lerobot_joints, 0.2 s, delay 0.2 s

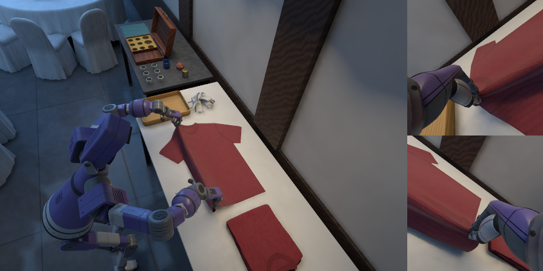R joints -30 134 42 102 62 -39 73, 610 -236 102, 6 0 -100, 100 -1 6, 0, tips 16 37 125, 22 51 126, 9 52 126, -12 47 122. L joints 91 65 -56 90 63 -60 23, 612 373 101, 5 -1 -100, -100 1 -5, 0, tips 16 -38 125, 21 -53 126, 7 -53 126, -13 -48 122. Torso joints 380. Base. Camera 236 -838 1416, 29 60 -75, 92 -39 4
{"right_j1.pos": -29.9, "right_j2.pos": 133.6, "right_j3.pos": 41.8, "right_j4.pos": 102.0, "right_j5.pos": 62.0, "right_j6.pos": -39.5, "right_j7.pos": 73.0, "right_grip.pos": 0, "right_thumb_x.pos": 16.1, "right_thumb_y.pos": 37.0, "right_thumb_z.pos": 125.1, "right_index_x.pos": 21.5, "right_index_y.pos": 50.7, "right_index_z.pos": 125.8, "right_middle_x.pos": 8.7, "right_middle_y.pos": 52.3, "right_middle_z.pos": 126.0, "right_ring_x.pos": -12.5, "right_ring_y.pos": 47.1, "right_ring_z.pos": 122.0, "left_j1.pos": 91.0, "left_j2.pos": 64.6, "left_j3.pos": -56.0, "left_j4.pos": 89.7, "left_j5.pos": 63.1, "left_j6.pos": -59.5, "left_j7.pos": 23.4, "left_grip.pos": 0, "left_thumb_x.pos": 16.1, "left_thumb_y.pos": -38.1, "left_thumb_z.pos": 125.3, "left_index_x.pos": 21.4, "left_index_y.pos": -53.1, "left_index_z.pos": 126.3, "left_middle_x.pos": 7.2, "left_middle_y.pos": -53.0, "left_middle_z.pos": 125.9, "left_ring_x.pos": -12.9, "left_ring_y.pos": -48.1, "left_ring_z.pos": 122.1, "t1.pos": 379.9, "forward.pos": 0.0, "left.pos": 0.0, "turn_left.pos": 0.0}

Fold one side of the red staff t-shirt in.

{"right_j1.pos": -21.3, "right_j2.pos": 129.7, "right_j3.pos": 42.0, "right_j4.pos": 108.4, "right_j5.pos": 63.0, "right_j6.pos": -43.6, "right_j7.pos": 72.1, "right_grip.pos": 0, "right_thumb_x.pos": 20.8, "right_thumb_y.pos": 80.7, "right_thumb_z.pos": 100.2, "right_index_x.pos": 18.4, "right_index_y.pos": 24.0, "right_index_z.pos": 112.1, "right_middle_x.pos": 4.8, "right_middle_y.pos": 38.6, "right_middle_z.pos": 118.5, "right_ring_x.pos": -12.4, "right_ring_y.pos": 47.0, "right_ring_z.pos": 122.0, "left_j1.pos": 93.4, "left_j2.pos": 69.0, "left_j3.pos": -52.3, "left_j4.pos": 96.2, "left_j5.pos": 64.6, "left_j6.pos": -62.8, "left_j7.pos": 25.0, "left_grip.pos": 0, "left_thumb_x.pos": 20.8, "left_thumb_y.pos": -82.7, "left_thumb_z.pos": 99.4, "left_index_x.pos": 18.1, "left_index_y.pos": -25.9, "left_index_z.pos": 112.0, "left_middle_x.pos": 5.0, "left_middle_y.pos": -38.5, "left_middle_z.pos": 117.7, "left_ring_x.pos": -12.4, "left_ring_y.pos": -46.7, "left_ring_z.pos": 122.0, "t1.pos": 379.9, "forward.pos": 0.1, "left.pos": 0.0, "turn_left.pos": 0.0}
